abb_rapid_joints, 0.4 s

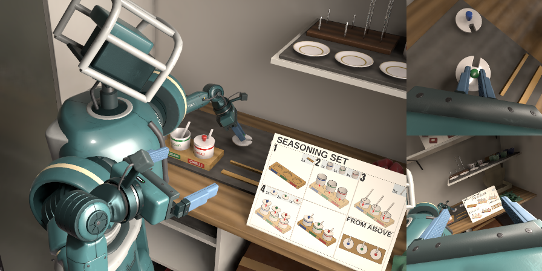R joints 48 48 31 132 -62 89 19, 278 -225 569, 45 88 -15, 88 -47 -11, 110. L joints -32 33 63 90 -115 73 -38, 219 674 75, 54 12 -83, 22 -97 0, 18. Torso joints 503. Base. Camera 476 -875 1089, -21 81 -55, 96 28 4
T_ROB_R: MoveAbsJ [48.3,47.8,31.0,132.4,-61.6,89.3,19.2], vmax, fine, tool0;
T_ROB_R: g_MoveTo 110.0;
T_ROB_L: MoveAbsJ [-32.4,32.9,63.3,89.9,-115.4,72.5,-38.1], vmax, fine, tool0;
T_ROB_L: g_MoveTo 17.7;
Set_torso [502.7];
Set_base [0.0,0.0,0.0];

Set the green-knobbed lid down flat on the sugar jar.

T_ROB_L: MoveAbsJ [-39.3,23.2,76.7,112.5,-122.0,81.3,-13.5], vmax, fine, tool0;
T_ROB_L: g_MoveTo 11.7;
Set_base [0.2,0.0,0.0];
